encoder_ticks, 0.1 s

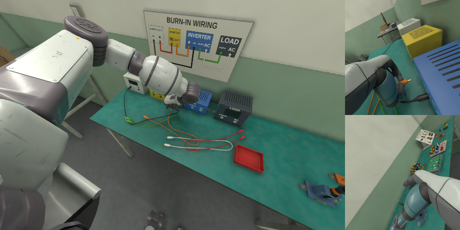R joints -6 10 70 144 71 -58 70, 361 -540 302, 87 45 -19, 43 -89 -13, 119, tips 21 -14 152, 30 130 154, 6 130 155. L joints 118 38 -122 106 -112 95 -9, 673 266 34, 15 2 -99, 12 -99 0, 0, tips 23 -46 132, 27 -71 135, 9 -55 79. Torso joints 467. Base. Head 26 51. Camera 192 33 622, 57 28 -77, 44 -90 0
1974,2157,2846,3689,2852,1383,2843,119,21,-14,152,30,130,154,6,130,155,3385,2485,657,3251,772,3129,1951,0,23,-46,132,27,-71,135,9,-55,79,467,0,0,2048,2343,2625

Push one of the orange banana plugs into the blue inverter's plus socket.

1974,2157,2847,3689,2854,1384,2843,119,21,-14,152,30,130,154,6,130,155,3381,2474,662,3222,778,3127,1936,0,27,-66,121,31,-52,123,9,-55,78,467,0,0,2048,2343,2625
